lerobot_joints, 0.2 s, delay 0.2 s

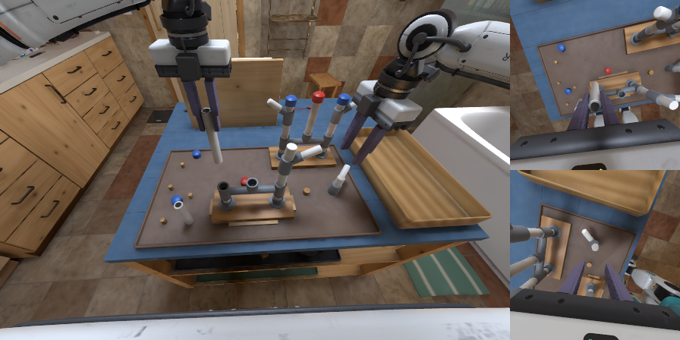R joints 106 53 -99 95 -78 92 -57, 478 -281 216, -2 4 -100, -99 -16 1, 49. L joints 106 22 -87 79 -77 102 -123, 502 97 297, 1 0 -100, -4 -100 0, 24. Torso joints 350. Base. Head -2 50. Camera 147 -3 545, 64 -2 -77, -3 -100 0
{"right_j1.pos": 105.6, "right_j2.pos": 52.9, "right_j3.pos": -98.8, "right_j4.pos": 95.4, "right_j5.pos": -78.1, "right_j6.pos": 92.0, "right_j7.pos": -56.9, "right_grip.pos": 38, "left_j1.pos": 106.4, "left_j2.pos": 21.6, "left_j3.pos": -86.6, "left_j4.pos": 78.8, "left_j5.pos": -77.1, "left_j6.pos": 102.0, "left_j7.pos": -123.1, "left_grip.pos": 19, "t1.pos": 350.0, "forward.pos": 0.0, "left.pos": 0.0, "turn_left.pos": 0.0, "pan.pos": -1.9, "tilt.pos": 49.9}

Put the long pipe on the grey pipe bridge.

{"right_j1.pos": 97.4, "right_j2.pos": 55.8, "right_j3.pos": -101.0, "right_j4.pos": 95.0, "right_j5.pos": -83.5, "right_j6.pos": 83.5, "right_j7.pos": -62.9, "right_grip.pos": 38, "left_j1.pos": 108.7, "left_j2.pos": 12.7, "left_j3.pos": -85.1, "left_j4.pos": 81.8, "left_j5.pos": -73.0, "left_j6.pos": 101.6, "left_j7.pos": -111.8, "left_grip.pos": 0, "t1.pos": 349.3, "forward.pos": 0.0, "left.pos": 0.0, "turn_left.pos": 0.0, "pan.pos": -1.8, "tilt.pos": 49.9}
